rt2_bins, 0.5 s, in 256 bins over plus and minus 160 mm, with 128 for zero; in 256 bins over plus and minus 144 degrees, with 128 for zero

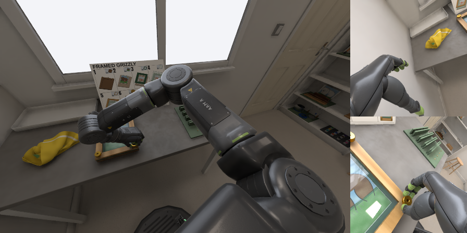R 451 -90 48, 0 0 -100, 3 -100 0, 16, tips 13 29 125, 23 59 124, 6 61 125, -11 43 56, -22 42 51. L 297 408 348, 0 0 -100, -100 0 0, 96, tips 15 12 123, 21 -106 124, 4 -106 125, -13 -107 122, -28 -104 102. Base. Head -36 41. Camera 108 -46 542, 55 -45 -71, -59 -81 6

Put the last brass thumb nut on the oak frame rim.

0 126 127 128 128 128 75 251 129 128 129 128 128 128 128 127 127 128 128 128 128 128 128 128 128 128 128 128 128 0 128 128 128 128 128 128 128 128 128 128 128 128 128 128 128 128 128 128 128 128
